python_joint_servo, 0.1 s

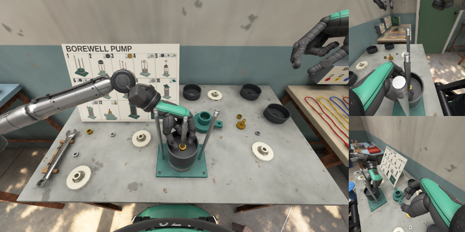R joints 49 83 -19 104 128 -83 0, 400 -292 314, -31 44 -84, 82 58 0, 16, tips 15 31 124, 24 62 125, 7 62 126, -10 40 66, -22 40 59. L joints 67 45 -70 119 103 -61 4, 307 -24 129, -52 -19 -84, -34 94 0, 16, tips 15 -25 124, 15 -68 125, 7 -43 71, -10 -40 62, -22 -40 56. Torso joints 265. Base. Head 0 45. Camera 124 0 473, 63 0 -78, 0 -100 0
right.servo_j([0.857, 1.450, -0.332, 1.811, 2.226, -1.451, -0.007])
right.gripper.move(0.016)
right.move_thumb(0.015, 0.031, 0.124)
right.move_index(0.024, 0.062, 0.125)
right.move_middle(0.007, 0.062, 0.126)
right.move_ring(-0.010, 0.040, 0.066)
right.move_little(-0.022, 0.040, 0.059)
left.servo_j([1.169, 0.791, -1.221, 2.082, 1.795, -1.060, 0.076])
left.gripper.move(0.016)
left.move_thumb(0.015, -0.025, 0.124)
left.move_index(0.015, -0.068, 0.125)
left.move_middle(0.007, -0.043, 0.071)
left.move_ring(-0.010, -0.040, 0.062)
left.move_little(-0.022, -0.040, 0.056)
torso.move(0.265)
base.move(0.000, 0.000, 0.000)
head.move(0.002, 0.786)

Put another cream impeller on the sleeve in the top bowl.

right.move_little(-0.021, 0.039, 0.059)
left.move_thumb(0.016, -0.025, 0.124)
left.move_middle(0.006, -0.043, 0.074)
left.move_ring(-0.010, -0.040, 0.065)
left.move_little(-0.021, -0.040, 0.058)
head.move(0.001, 0.784)
